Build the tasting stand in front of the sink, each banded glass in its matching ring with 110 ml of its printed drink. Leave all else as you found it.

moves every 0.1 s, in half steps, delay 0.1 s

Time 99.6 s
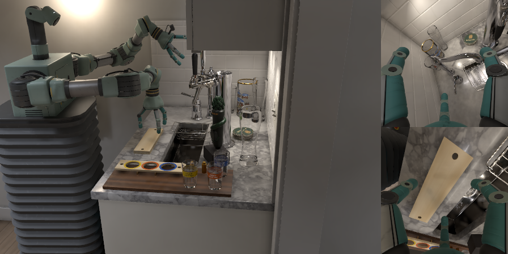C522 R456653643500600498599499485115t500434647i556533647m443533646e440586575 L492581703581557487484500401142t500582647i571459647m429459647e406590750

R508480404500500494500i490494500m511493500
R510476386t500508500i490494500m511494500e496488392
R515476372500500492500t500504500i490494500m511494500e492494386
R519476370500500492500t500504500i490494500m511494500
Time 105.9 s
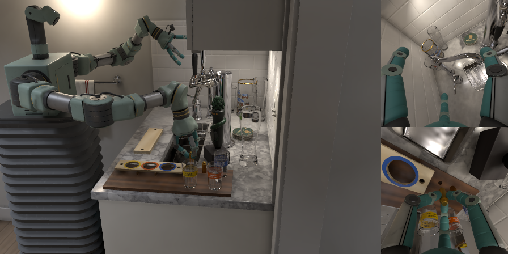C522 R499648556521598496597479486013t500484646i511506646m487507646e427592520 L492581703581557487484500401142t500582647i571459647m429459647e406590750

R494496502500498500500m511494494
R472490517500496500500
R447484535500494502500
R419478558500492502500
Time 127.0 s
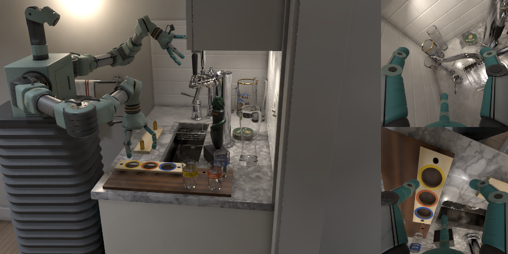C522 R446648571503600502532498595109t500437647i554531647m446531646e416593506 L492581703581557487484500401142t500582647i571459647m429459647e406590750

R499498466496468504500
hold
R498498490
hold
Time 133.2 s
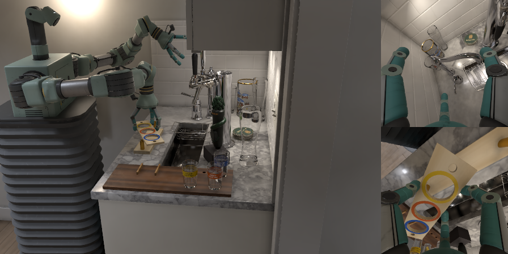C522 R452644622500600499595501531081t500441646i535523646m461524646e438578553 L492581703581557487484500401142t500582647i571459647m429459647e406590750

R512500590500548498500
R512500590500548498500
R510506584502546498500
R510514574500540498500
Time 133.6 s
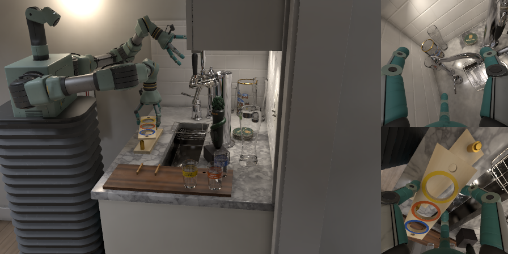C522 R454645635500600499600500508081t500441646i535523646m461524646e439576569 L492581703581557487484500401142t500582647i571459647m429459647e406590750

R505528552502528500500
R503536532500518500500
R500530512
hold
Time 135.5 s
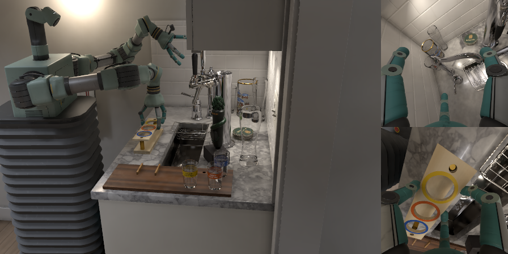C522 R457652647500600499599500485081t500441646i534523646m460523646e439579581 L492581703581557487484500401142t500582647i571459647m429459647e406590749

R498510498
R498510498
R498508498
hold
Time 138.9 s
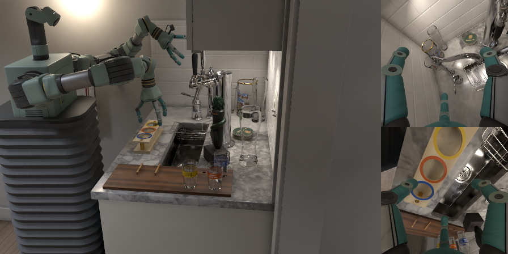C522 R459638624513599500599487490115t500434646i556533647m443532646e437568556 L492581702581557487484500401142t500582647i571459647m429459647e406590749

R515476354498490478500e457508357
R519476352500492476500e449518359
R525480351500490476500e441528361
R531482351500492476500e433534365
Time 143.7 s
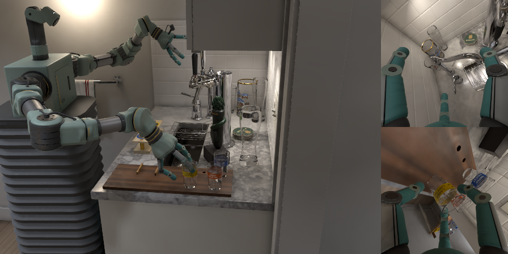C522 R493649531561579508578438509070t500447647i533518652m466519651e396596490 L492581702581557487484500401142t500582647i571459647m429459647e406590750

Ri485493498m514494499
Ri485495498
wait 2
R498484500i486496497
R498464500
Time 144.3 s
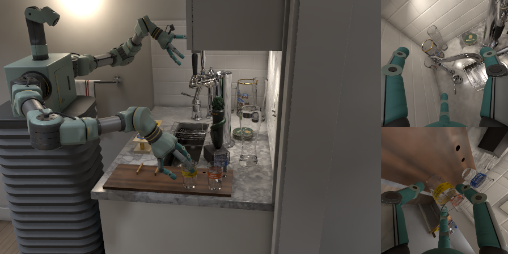C522 R493648531562578508578438509068t500447647i532516653m467516653e396596490 L492581702581557487484500401142t500582647i571459647m429459647e406590750

R498440500500500502500
R498428500
R496442500
R496464500
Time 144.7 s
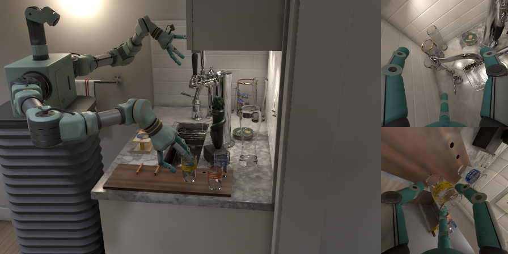C522 R493640531561579508578439509067t500447647i532514652m467514653e397594490 L492581702581557487484500401142t500582647i571459647m429459647e406590750

hold
hold
R498496500
hold
R486490510 L496496496500502498500t500492500i493504500m507504500
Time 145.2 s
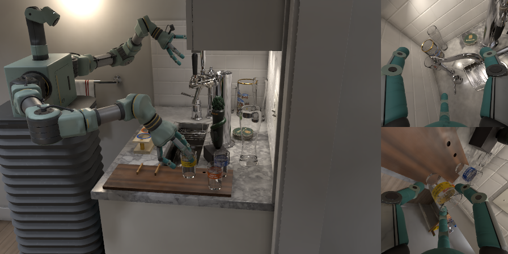C522 R493638531561579508579439509067t500447647i532514652m467514653e397592490 L492581702581557487484500401142t500582647i571459647m429459647e406590750

R465478525500498500500 L496492488498506496500t500488500i490506500m511506500
R445464547500494498500 L496490480498508494500t500489500i490506500m510506500
R431456571500490498500e494474496 L495486474496512492500t500492500i491505500m509505500e508504494
R434454595500488498500 L495484468496514490500t500494500i490505500m510506500e508514494
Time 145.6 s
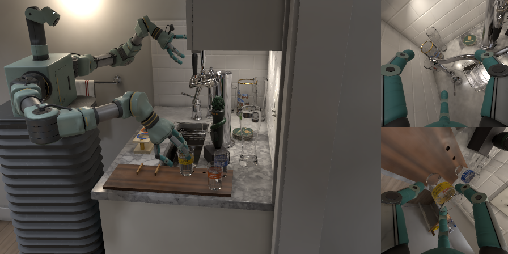C522 R490636534561579508578439510067t500447647i532514652m467514653e395591489 L492580701581556485482500402125t500571647i561465647m439465647e406591750

R442460613500488500500 L495482464494516488500t500495500i490505500m510506500
R459468627500488500500 L495484460494516486500t500495500i491506500m509505500
R473474635500488500500 L497482458494518486500t500493500i491506500m510506500
R483478636500488500500 L497482458494518486500t500492500i490506500m510506500
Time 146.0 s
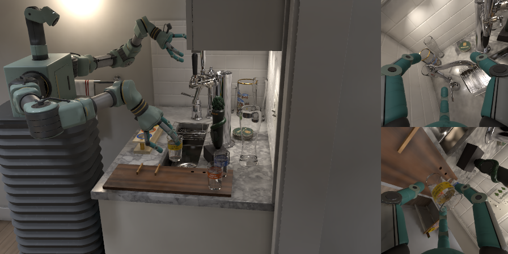C522 R480629550561579512577438515067t500447647i532514652m467514653e398587491 L492578695583551477474498403102t500563647i550471647m451471647e407593749

R487482638500488500500 L497480456494518486500t500491500i490506500m510506500
R489484638500488500500 L495480456494518486500t500491500i490506500m510506500
R489484640500488498500 L495480454494520486500t500492500i496502500m504502500
R491484640500488498500 L495480456494520486500t500492500i495503500m505503500
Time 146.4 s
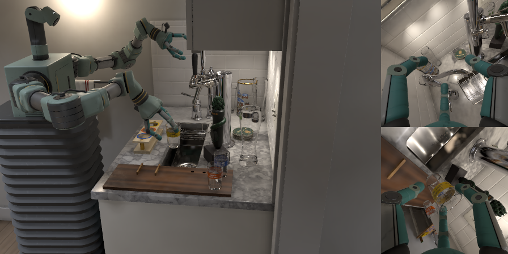C522 R478627572560579516576438520067t500447647i532514652m467514653e410584501 L492575688584544467465498406077t500552647i538478647m462478647e408595748

R495484640500488498500 L495480456494520486500t500489500
R499486638500488500500 L495480456494518486500t500497499i493504498m507504498
R503486638500488500500 L495480454494518484500t500487497i482510494m518510494
R505488638502488498500 L497482452494518486500t500497499i498501499m502501499
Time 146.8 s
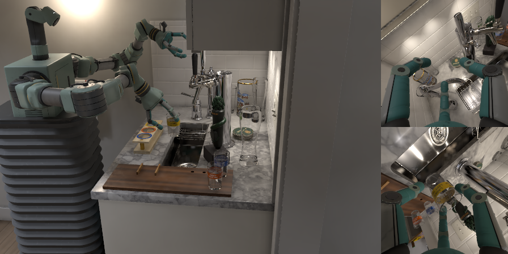C522 R478625595559578519574438525067t500447647i532514652m467514653e423580516 L491572681583536457455497411062t500542647i533481647m468482647e410598746

R509490638502488498500 L499480452494518484500t500489498i492505498m507504498
R515492636502488498500 L503482448494518486500t500502501i509495503m490494503
R523494636500488498500 L509484444494518486500
R533496633500490498500 L517488442494516488500
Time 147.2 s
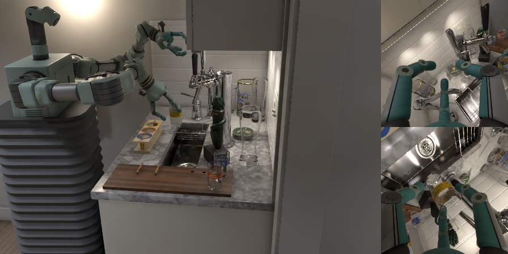C522 R480623617558578523572437530067t500447647i532514652m467514653e433578534 L492569673581528448446498416044t500533645i525486645m475486645e412601743

R543496629500490498500 L525492443496514490500
R556496619502492498500 L531498449498510492500
R572496605502492498500 L533502455
R582496584 L531504461
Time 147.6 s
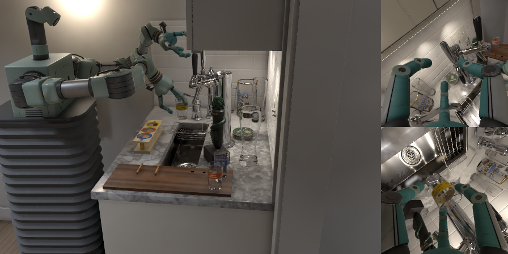C522 R486623639557578526570437534067t500447647i532514652m467514653e439579554 L495568665577522441439500421059t500538646i532482647m467481647e417604738

R581496564 L529504467
R565496541 L522502476
R540496521 L512502484
hold
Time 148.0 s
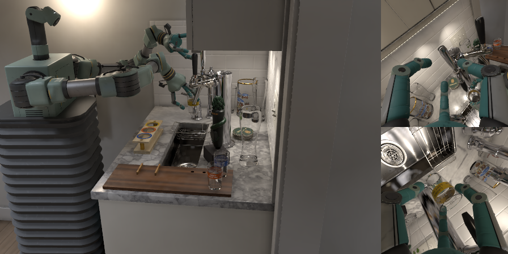C522 R499623651556578528569437535067t500447647i532514652m467514653e440582569 L501569659577521440438500421059t500538646i533481647m467481647e422605732

hold
hold
R496496496500500500500
hold
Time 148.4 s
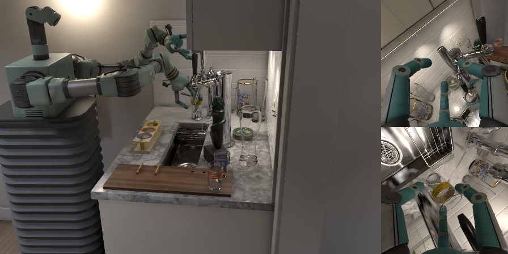C522 R502623652557577528569437535067t500447647i532514652m467514653e440583571 L501569658577521440438500421059t500538646i533481647m467481647e422605732

hold
L524502478t500497500i496502500m504502500e521512468
L547508457500502500500t500496500m504503500
L561512445t500496500i495502500m504503500
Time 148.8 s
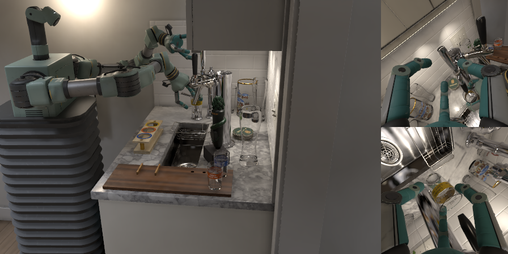C522 R502623652557578528569437535067t500447647i532514652m467514653e440583571 L502570658577521440438500421058t500537646i532482647m468481647e423606731

R498496496 L557512449t500496501i496502500m504503500
L535506465500500500500t500496500i496503500m505502500
Lt500495500i496503500m505502500
Lt500495500i496503500m505502500
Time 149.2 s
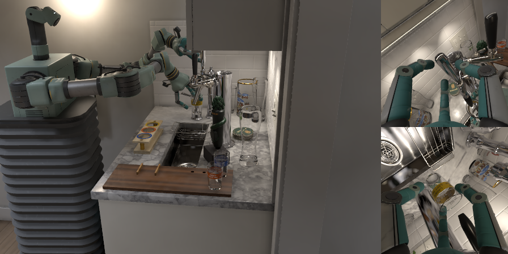C522 R502623652557578528569437535067t500447647i532514652m467514653e440583571 L512572650576521439438500422046t500532647i526485647m473485647e429607722

L496496498t500495500i495502500m504503500
Lt500495500i495502500m504503500
Lt500495500i495502500m504503500
Lt500501500i496503500m505503500
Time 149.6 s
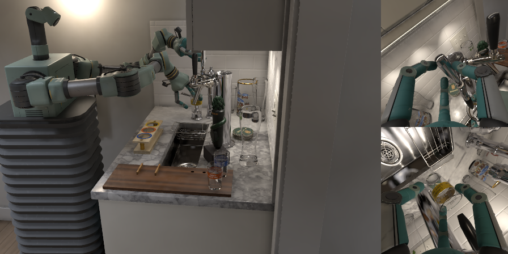C522 R502623652557578528569437535067t500447647i532514652m467514653e440583571 L512572650577521439438500422034t500526647i521487647m478488647e429607721

Lt500501500i495504500m505503500
Lm505503500
Li495504499m505503500
Li494505499m501500500
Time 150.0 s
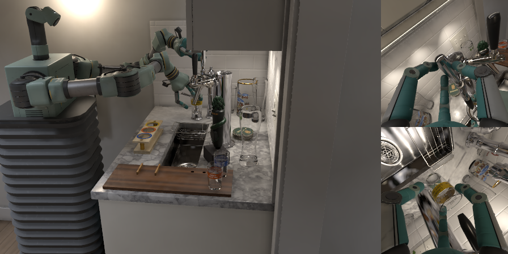C522 R502623652557578528569437535067t500447647i532514652m467514653e440583571 L512572650577521439438500422028t500526647i517489648m484491647e429607721

hold
Li494505499
Li494505499
Li493506499
Li493506498
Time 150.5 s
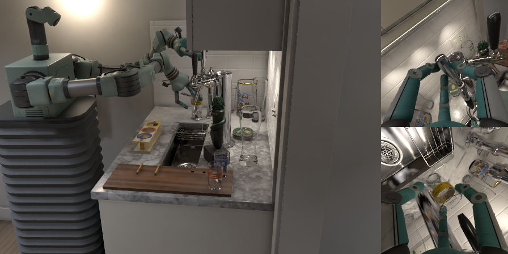C522 R502623652557578528569437535067t500447647i532514652m467514653e440583571 L512572650577521439438500422025t500526647i513490648m484491647e429607721

Li492507498
Lm501501499
Lt500492498i489510493m509506496
Lt500486495i482514487m516510491
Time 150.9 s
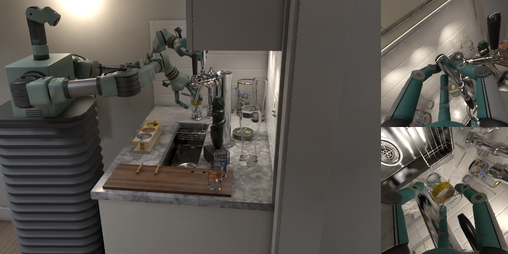C522 R502623652557578528569437535067t500447647i532514652m467514653e440583571 L512572650577521439438500422023t500527647i510491649m485491647e429607721

Lt500482492i478517482m519511488
Lt500482492i483516486m514511490
L492498498496500496500t500481492i485517487m512512491
L486500504488500488500t500482492
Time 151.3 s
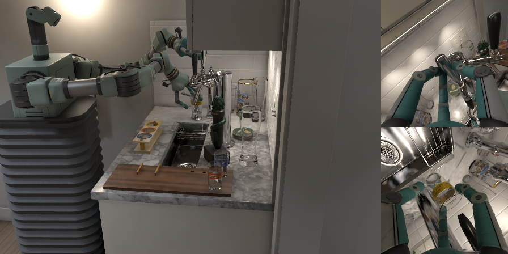C522 R502623652557578528569437535067t500447647i532514652m467514653e440583571 L512572650577521439438500422014t500524646i504491646m492492644e429607721

L480502510482500480500
L476504514477500474500
L478504512480500478500i486518487m511513491
L484502508486500484500
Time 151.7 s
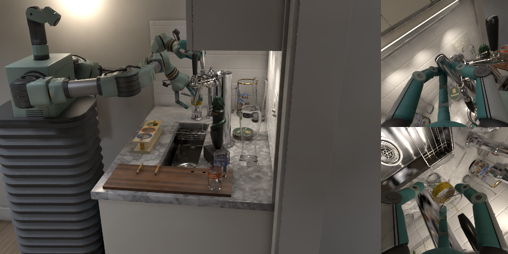C522 R502623652557578528569437535067t500447647i532514652m467514653e440583571 L511572652578510438438499422014t500524646i504491646m492492644e426614722

Li487519488m511514491
hold
hold
Lm510514491
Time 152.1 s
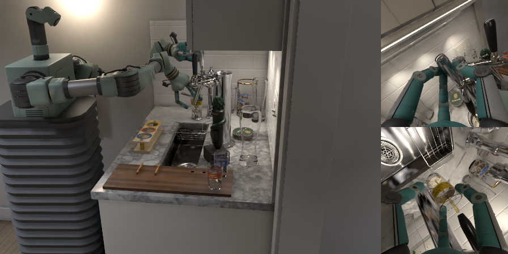C522 R502623652557578528569437535067t500447647i532514652m467514653e440583571 L510573653578501438438498422014t500525646i504492646m492492644e424620723

L494496496
Li488519489
Lm509515492
hold
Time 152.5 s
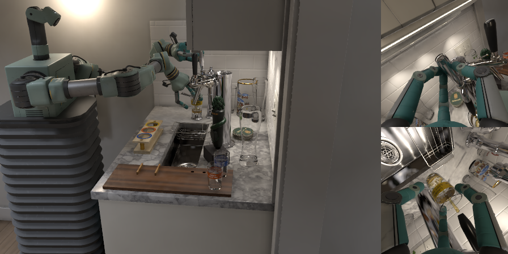C522 R502623652557578528569437535067t500447647i532514652m467514653e440583571 L510573653578501438438498422014t500525647i504492646m492493644e424620723

hold
hold
Li489519489m508515492
R496494494
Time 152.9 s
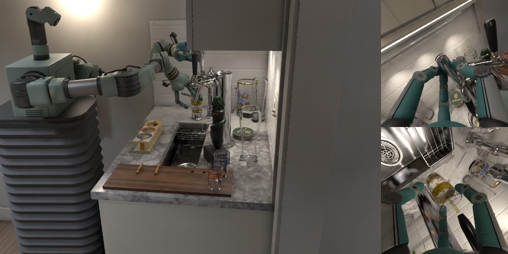C522 R502623652557578528569437535067t500447647i532514652m467514653e440583571 L510573653578501438438498422013t500525647i504492647m492493645e424620723

hold
hold
Lt500480491i490519489m507515492
hold
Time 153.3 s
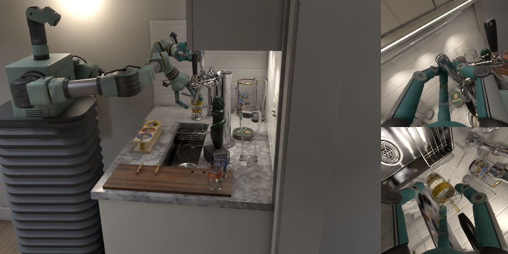C522 R502623652557578528569437535067t500447647i532514652m467514653e440582571 L510573653578501438438498422013t500525647i504493647m492493645e424620723

hold
Li491519490
hold
Li492519490m506516492
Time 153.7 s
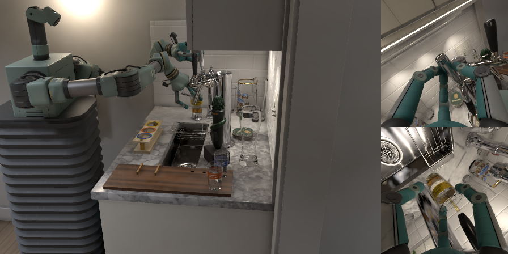C522 R502623652557578528569437535067t500447647i532514652m467514653e440582571 L510573653578501438438498422013t500525647i504493647m492493645e424620723

hold
hold
hold
hold
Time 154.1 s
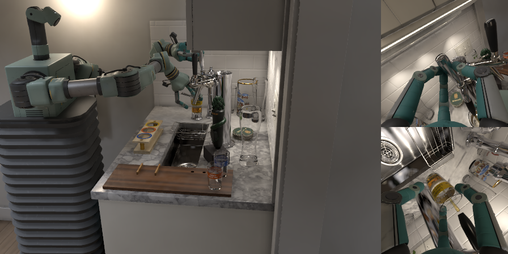C522 R502623652557578528569437535067t500447647i532514652m467514653e440582571 L510573653578501438438498422013t500525647i504493647m492493645e424620723

hold
hold
hold
hold
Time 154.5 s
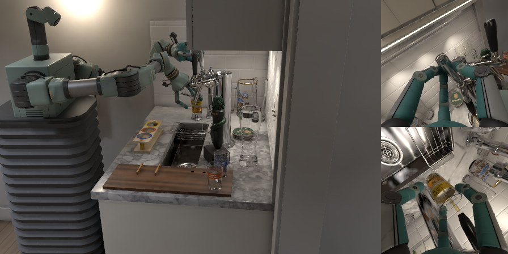C522 R502623652557578528569437535067t500447647i532514652m467514653e440582571 L510573653578501438438498422013t500525647i504493647m492493645e424620723

hold
hold
Lm505516493
hold
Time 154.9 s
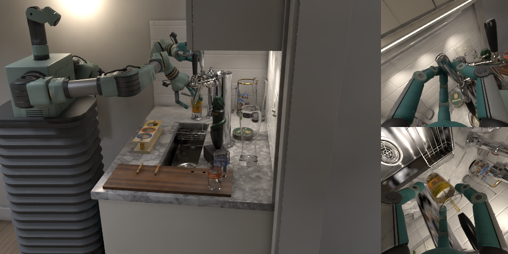C522 R502623652557578528569437535067t500447647i532514652m467514653e440582571 L510573653578501438438498422013t500525647i504493647m492493645e424620723

hold
hold
hold
hold
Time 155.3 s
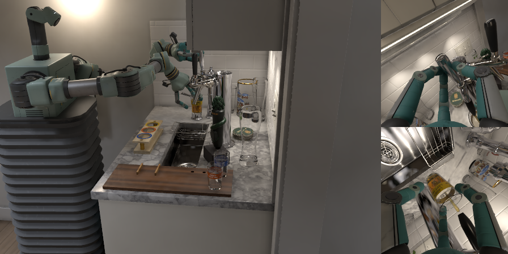C522 R502623652557578528569437535067t500447647i532514652m467514653e440582571 L510573653578501438438498422013t500525647i504493647m492493645e424620723

hold
hold
hold
Lt500479490
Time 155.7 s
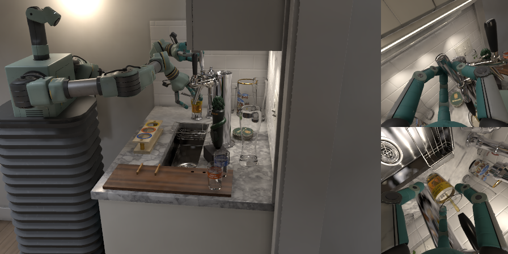C522 R502623652556578528569437535066t500447647i532514652m467514653e440582571 L510573653578501438438498422013t500525647i504493647m492493645e424620723

hold
hold
hold
hold
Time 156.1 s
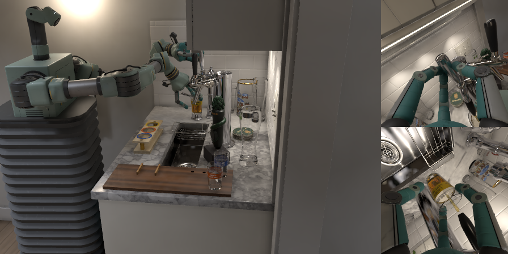C522 R502623652556578528569437535066t500447647i532514652m467514653e440582571 L510573653578501438438498422013t500525647i504493647m492493645e424620723

hold
hold
hold
hold
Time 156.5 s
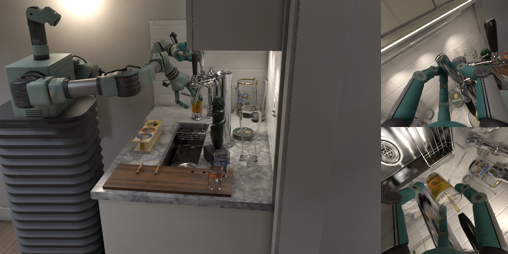C522 R502623652556578528569437535066t500447647i532514652m467514653e440582571 L510573653578501438438498422013t500525647i504493647m492493645e424620723

hold
L494496494502500502500
L496494492504500504500
L504492486512500514500
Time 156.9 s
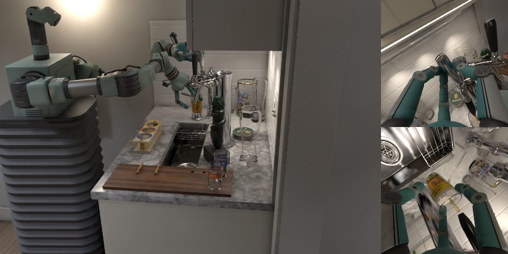C522 R502623652556578528569437535066t500447647i532514652m467514653e440582571 L510573653578501438438498422013t500525647i504493647m492493645e424620723

L512488478522502524500
L516488476527502529500
L514488476527500529500
L508492482518500520500
